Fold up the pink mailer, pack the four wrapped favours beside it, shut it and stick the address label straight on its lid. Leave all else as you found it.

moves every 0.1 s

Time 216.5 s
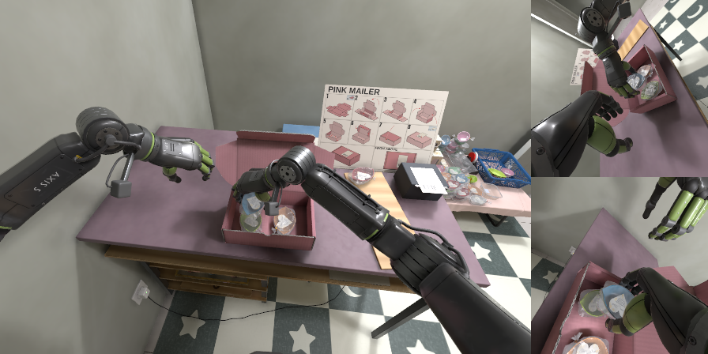C545 R494628352503599514407498536058t515509624i521581625m504582625r487577622l473579610e572600295 L454603352492594533403499477049t515486624i521421626m504421625r487420622l472418609e387577283 E503546

hold
hold
R502501501500500501500
hold
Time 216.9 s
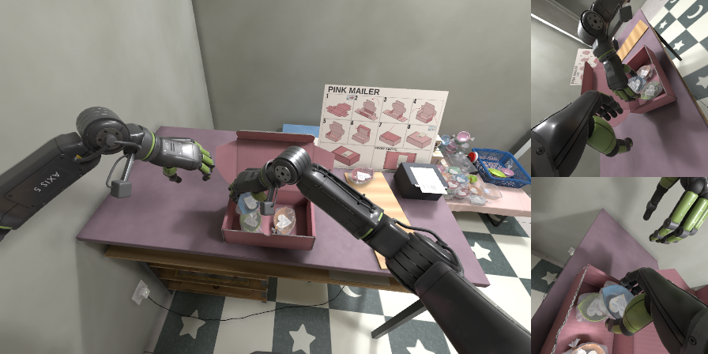C545 R491628353502599514407497535058t515509624i521581625m504582625r487577622l473579610e571600295 L454602352492594533403499477049t515486624i521421626m504421625r487420622l472418609e387577283 E503546

hold
R501502502
R502504501500499500500
R502513501497494501500
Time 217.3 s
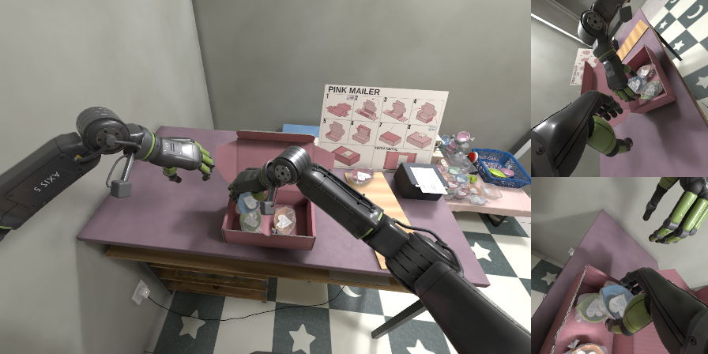C545 R491629353502599514406497535058t515509624i521581625m504582625r487577622l473579610e572600295 L454603352492594533403499477049t515486624i521421626m504421625r487420622l472418609e387577283 E503546

R503524501494489502500
R503529502492486502500
R502528502493487502500
R501522502496492501500
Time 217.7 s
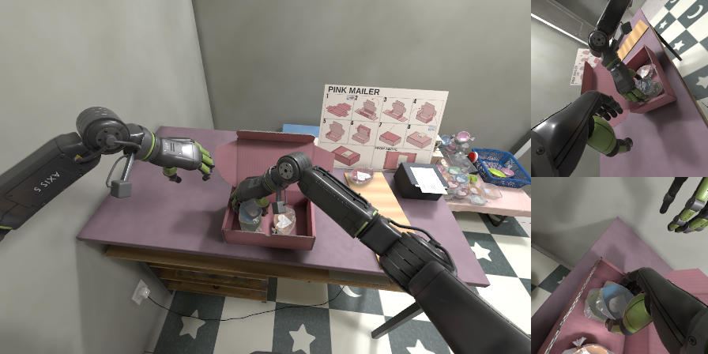C545 R491639353497600505402497518058t515509624i521581625m504582625r487577622l473579610e568600295 L454603352492594533403499477049t515486624i521421626m504421625r487420622l472418609e387577283 E503546

R502517501498497501500
R502510501
R501504501500500500500
hold
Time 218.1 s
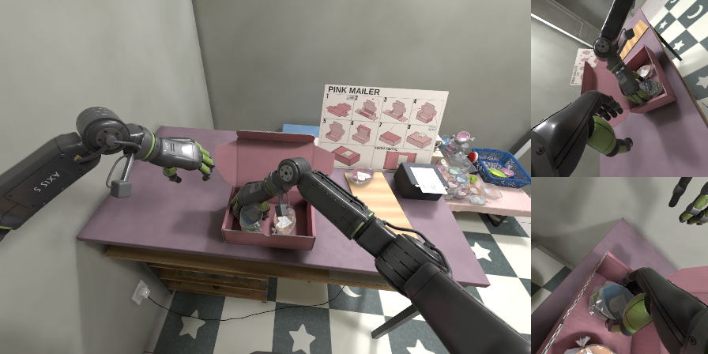C545 R492643353497600503401496515058t515509624i521581625m504582625r487577622l473579610e567601295 L454602352492594533403499477049t515486624i521421626m504421625r487420622l472418609e387577283 E503546

hold
hold
hold
R500501501
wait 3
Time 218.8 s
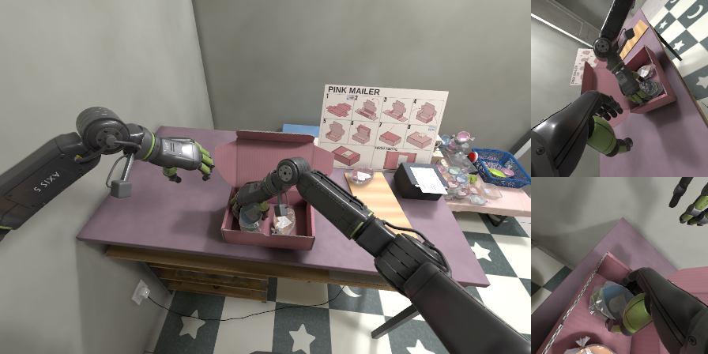C545 R491643353497600503401496515058t515509624i521581625m504582625r487577622l473579610e567601295 L454603352492594533403499477049t515486624i521421626m504421625r487420622l472418609e387577283 E503546

R501501502t500506500i500496500m501498500
R501500502t500499500i500499500m500499500
R501495501t500498500i500502500m500502500r500502500l500502500
R502489500t500496500i500504500m500504500r500505500l500504500
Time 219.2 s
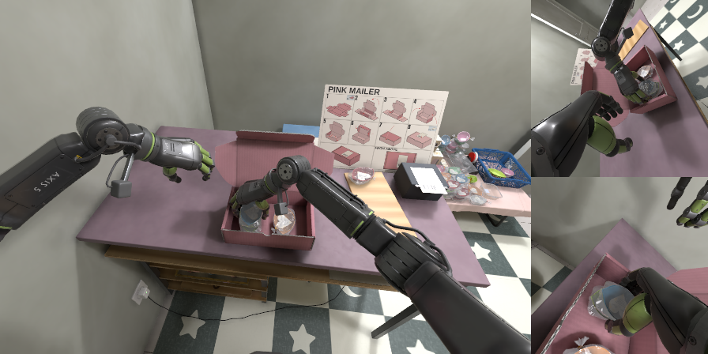C545 R491641353497600503401496515062t515506624i521583625m504584625r487578622l473580610e567600295 L454603352492594533403499477049t515486624i521421626m504421625r487420622l472418609e387577283 E503546

R509476500500502500500t500492500i500511500m500510500r500515500l500513499
R518467498500504500500t500493500r500514500l500512498
R531471495500507500500t500497500i500505500m500505500
R544480492500509500500l500503499
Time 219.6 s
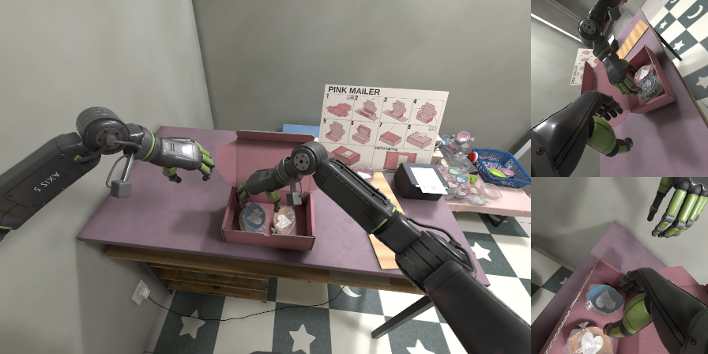C545 R499630351497600504402496521078t514500624i521593625m504592625r487592622l473590609e576599295 L455603352492594533403499477049t515486624i521421626m504421625r487420622l472418609e387577283 E503546

R553488491500511500500t501501500
R556493490499513500500
R557495490499514500500
R556495492499514501500t500501500
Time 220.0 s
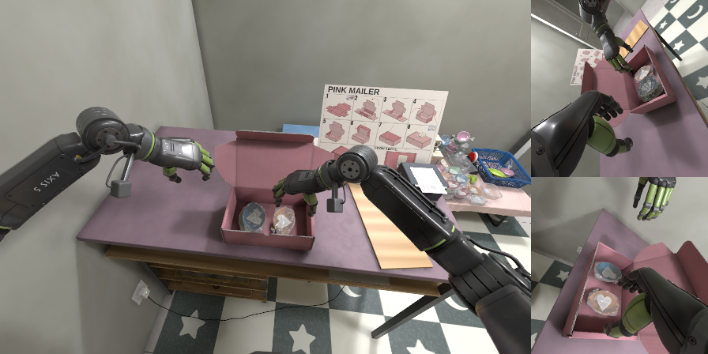C545 R525624346498600505409496541077t515501624i521592625m504592625r487593622l473594607e595599284 L454602352492594533403499477049t515486624i521421626m504421625r487420622l472418609e387577283 E503546

R553497494499516501500
R551499496500520500500
R549500499500523500500
R547501500500525501500
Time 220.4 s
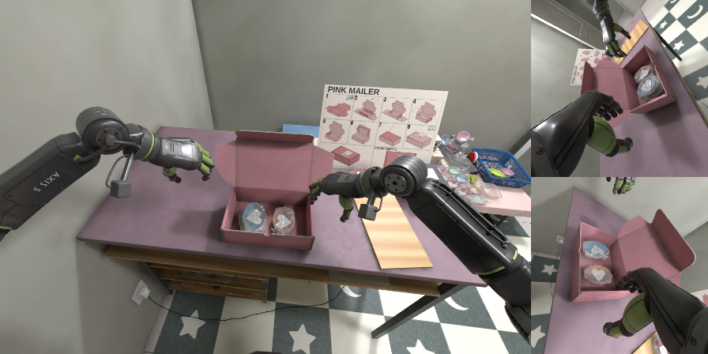C545 R546623344499600506426495567076t515501624i521592625m504592625r487593622l473594607e610598271 L454602352492594533403499477049t515486624i521421626m504421625r487420622l472418609e387577283 E503546

R546502501500526501500
R546503502501526500500
R545503504501525500500e517491479
R543504507500523501500
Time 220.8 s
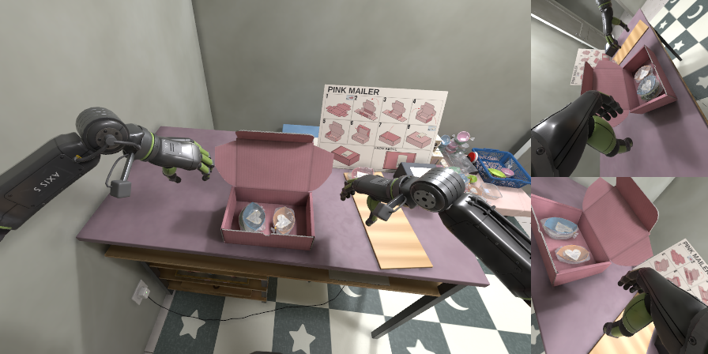C545 R565623344500600508457493590076t515501624i521592625m504592625r487593622l473594607e618595260 L454603352492594533403499477049t515486624i521421626m504421625r487420622l472418609e387577283 E503546

R539506517500518501500
R534509527500511500500
R527511539500503500500
R523513548500498501500
